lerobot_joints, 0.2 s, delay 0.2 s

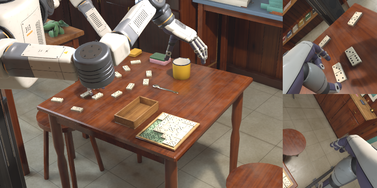R joints 90 14 -76 86 -126 91 -113, 625 17 374, 0 0 -100, 100 0 0, 96, tips 15 -12 123, 21 106 124, 4 106 125, -13 107 122, -28 104 102. L joints 16 89 -65 110 114 -57 -122, 215 382 41, -1 -2 -100, 54 84 -2, 39, tips 15 -10 124, 15 -83 126, 7 -44 74, -10 -41 66, -21 -39 59. Torso joints 736. Base. Camera 687 -1289 983, -14 86 -49, 99 13 -5
{"right_j1.pos": 89.9, "right_j2.pos": 13.7, "right_j3.pos": -75.7, "right_j4.pos": 85.8, "right_j5.pos": -126.0, "right_j6.pos": 90.8, "right_j7.pos": -112.8, "right_grip.pos": 100, "right_thumb_x.pos": 14.9, "right_thumb_y.pos": -12.0, "right_thumb_z.pos": 123.1, "right_index_x.pos": 21.1, "right_index_y.pos": 105.6, "right_index_z.pos": 124.2, "right_middle_x.pos": 3.9, "right_middle_y.pos": 106.3, "right_middle_z.pos": 125.3, "right_ring_x.pos": -12.6, "right_ring_y.pos": 106.7, "right_ring_z.pos": 121.6, "right_little_x.pos": -28.1, "right_little_y.pos": 104.4, "right_little_z.pos": 102.2, "left_j1.pos": 15.8, "left_j2.pos": 88.7, "left_j3.pos": -65.0, "left_j4.pos": 110.3, "left_j5.pos": 113.9, "left_j6.pos": -57.1, "left_j7.pos": -122.5, "left_grip.pos": 40, "left_thumb_x.pos": 15.4, "left_thumb_y.pos": -9.9, "left_thumb_z.pos": 124.3, "left_index_x.pos": 14.7, "left_index_y.pos": -83.4, "left_index_z.pos": 125.5, "left_middle_x.pos": 6.6, "left_middle_y.pos": -43.8, "left_middle_z.pos": 73.7, "left_ring_x.pos": -10.0, "left_ring_y.pos": -40.6, "left_ring_z.pos": 65.9, "left_little_x.pos": -21.1, "left_little_y.pos": -39.5, "left_little_z.pos": 59.2, "t1.pos": 736.5, "forward.pos": 0.0, "left.pos": 0.0, "turn_left.pos": 0.0}

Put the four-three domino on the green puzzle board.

{"right_j1.pos": 90.0, "right_j2.pos": 13.7, "right_j3.pos": -75.7, "right_j4.pos": 85.7, "right_j5.pos": -126.0, "right_j6.pos": 90.8, "right_j7.pos": -112.8, "right_grip.pos": 100, "right_thumb_x.pos": 14.9, "right_thumb_y.pos": -12.0, "right_thumb_z.pos": 123.1, "right_index_x.pos": 21.1, "right_index_y.pos": 105.6, "right_index_z.pos": 124.3, "right_middle_x.pos": 3.9, "right_middle_y.pos": 106.3, "right_middle_z.pos": 125.3, "right_ring_x.pos": -12.6, "right_ring_y.pos": 106.7, "right_ring_z.pos": 121.6, "right_little_x.pos": -28.1, "right_little_y.pos": 104.3, "right_little_z.pos": 102.2, "left_j1.pos": 15.3, "left_j2.pos": 87.4, "left_j3.pos": -65.4, "left_j4.pos": 109.1, "left_j5.pos": 112.9, "left_j6.pos": -56.8, "left_j7.pos": -122.9, "left_grip.pos": 41, "left_thumb_x.pos": 15.3, "left_thumb_y.pos": -9.5, "left_thumb_z.pos": 124.3, "left_index_x.pos": 15.5, "left_index_y.pos": -83.8, "left_index_z.pos": 125.5, "left_middle_x.pos": 6.6, "left_middle_y.pos": -43.9, "left_middle_z.pos": 73.5, "left_ring_x.pos": -10.0, "left_ring_y.pos": -40.6, "left_ring_z.pos": 65.9, "left_little_x.pos": -21.5, "left_little_y.pos": -39.5, "left_little_z.pos": 58.6, "t1.pos": 736.4, "forward.pos": 0.1, "left.pos": -0.1, "turn_left.pos": 0.0}
